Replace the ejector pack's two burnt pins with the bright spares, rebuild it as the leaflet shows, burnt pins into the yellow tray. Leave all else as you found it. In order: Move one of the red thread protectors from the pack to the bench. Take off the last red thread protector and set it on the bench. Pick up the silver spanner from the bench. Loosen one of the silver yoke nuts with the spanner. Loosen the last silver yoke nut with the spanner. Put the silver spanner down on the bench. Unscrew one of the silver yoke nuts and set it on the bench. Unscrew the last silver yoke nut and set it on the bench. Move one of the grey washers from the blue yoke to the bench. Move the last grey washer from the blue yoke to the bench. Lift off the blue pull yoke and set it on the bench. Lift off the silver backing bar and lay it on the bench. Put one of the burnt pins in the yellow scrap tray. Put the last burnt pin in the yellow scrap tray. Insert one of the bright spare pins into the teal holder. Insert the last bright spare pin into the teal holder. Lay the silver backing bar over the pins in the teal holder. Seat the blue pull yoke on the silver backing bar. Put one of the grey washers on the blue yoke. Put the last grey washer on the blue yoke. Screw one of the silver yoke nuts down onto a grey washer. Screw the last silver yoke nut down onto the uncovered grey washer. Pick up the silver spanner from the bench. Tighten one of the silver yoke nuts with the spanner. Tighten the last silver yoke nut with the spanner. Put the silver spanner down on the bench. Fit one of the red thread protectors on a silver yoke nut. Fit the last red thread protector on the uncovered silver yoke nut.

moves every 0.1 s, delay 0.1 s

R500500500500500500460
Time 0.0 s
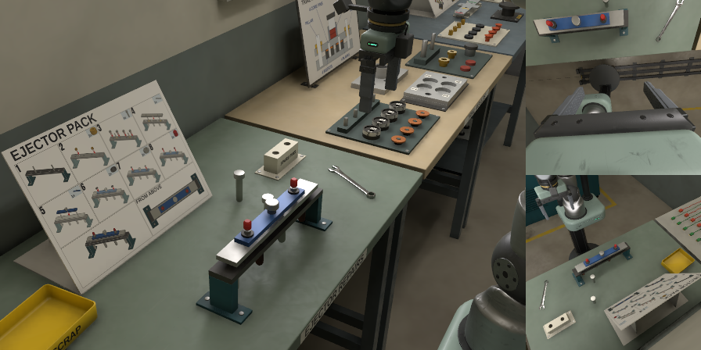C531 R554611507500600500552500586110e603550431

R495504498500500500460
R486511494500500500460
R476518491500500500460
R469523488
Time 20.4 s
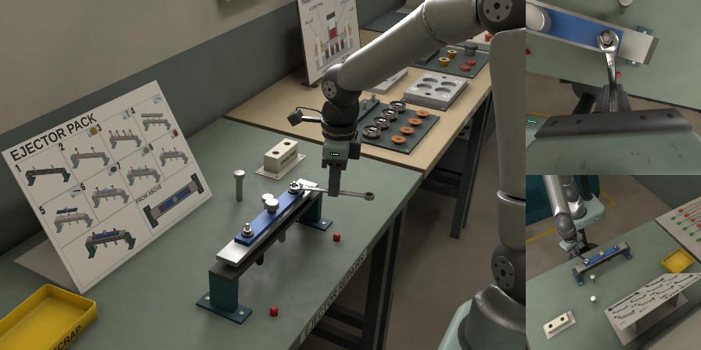C531 R539667519500600500518500598013e589556464

R500500508500487500500
R500500506500491500500
R500500501500498499500
R501500497500503499500
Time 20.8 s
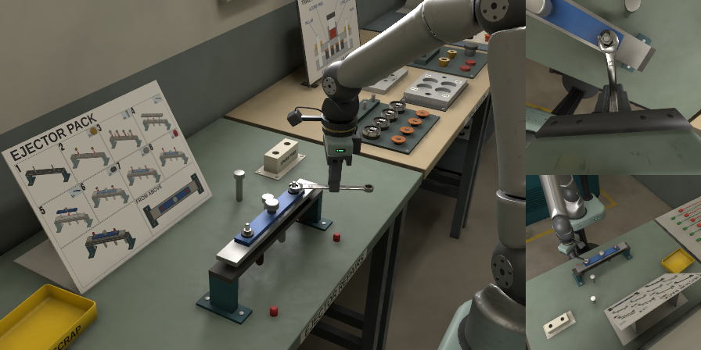C531 R540667523500600500499500600013e589557467

R504500497500504500500
R508500499
R512500502
R513500502
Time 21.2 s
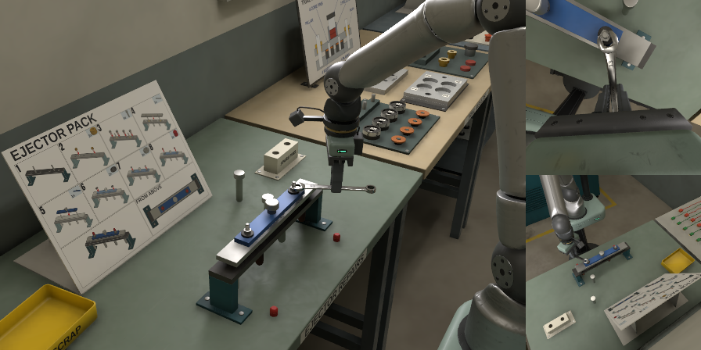C531 R541667523500600500504500600013e590557466

R509500501
hold
hold
hold
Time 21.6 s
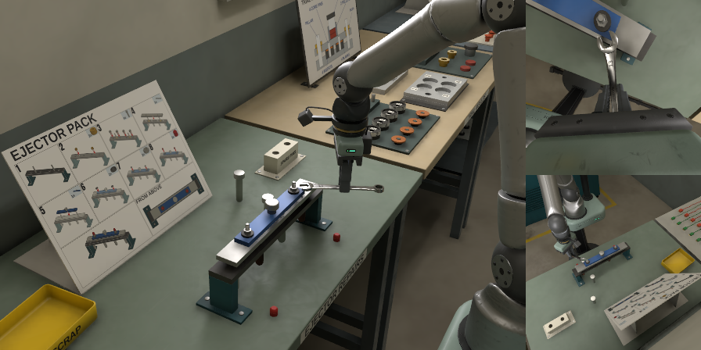C531 R545668523500600500503500600013e591556465

R500498501
R500494501
R500484500
R499476497500501500500
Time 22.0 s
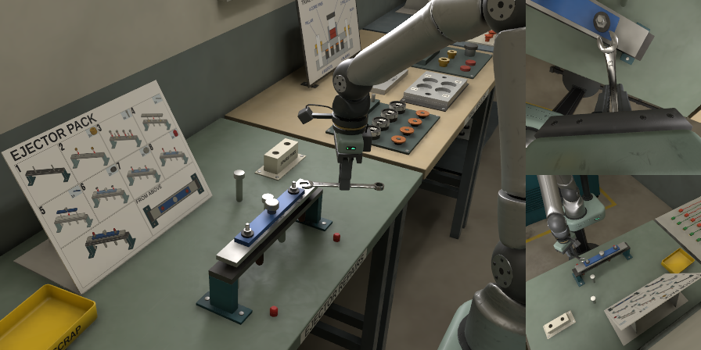C531 R545666523500600500503500600013e591556465

R494474488500504500500
R488476478500508500500
R483482467500514500500
R479489460500518500500
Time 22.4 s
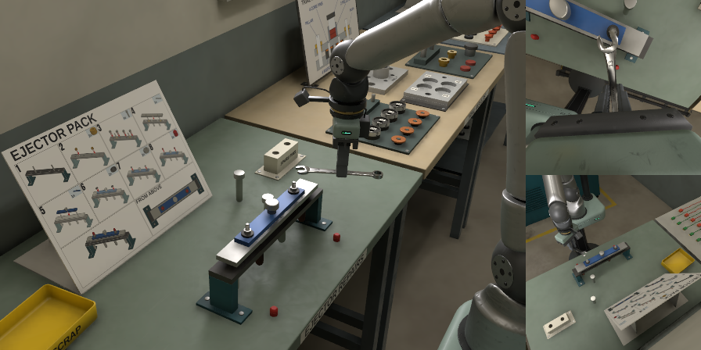C531 R541655516500600501513499599013e593553457

R477494456499519500500
R476498455499518500500
R476501455499517500500
R476504456500517500500
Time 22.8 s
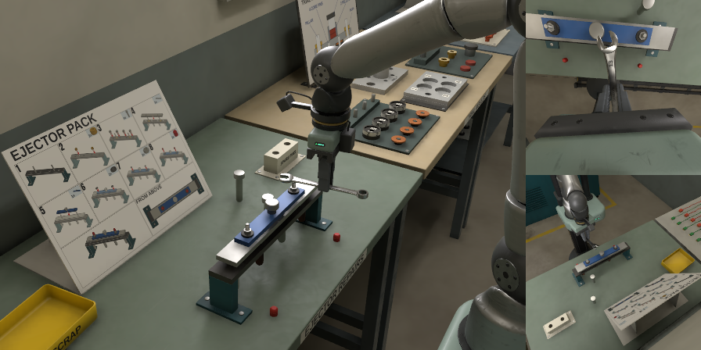C531 R531653497500600500540500592013e593551447

R477507456500517500500
R477510457500518500500
R477514458500518500500
R479518461499516501500
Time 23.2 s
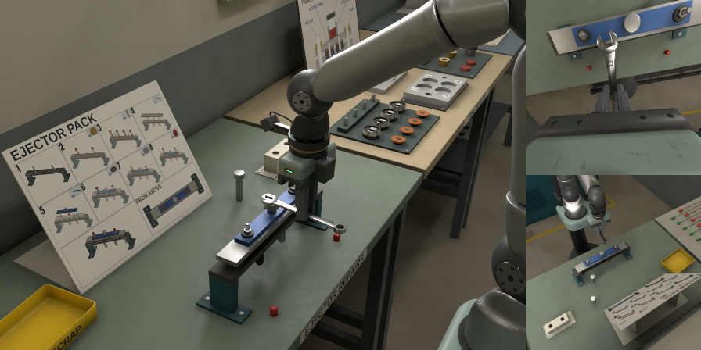C531 R521656478501600501563499578013e591551444

R485521471499511501500
R492521483500506500500
R496515493
R499509498
